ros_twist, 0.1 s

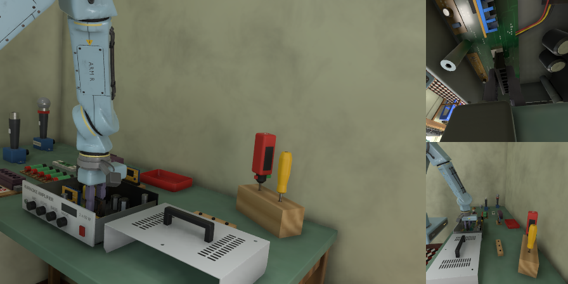R 421 -48 52, -1 0 -100, 100 0 -1, 15. Base. Camera -45 -663 352, 82 55 -18, 57 -82 10

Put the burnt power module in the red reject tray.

twist: {linear: {x: 0.001, y: 0.000, z: 0.093}, angular: {x: 0.00, y: 0.00, z: 0.00}}
gripper: {position: 0.000}
cmd_vel: {linear: {x: 0.000, y: 0.000}, angular: {z: 0.00}}
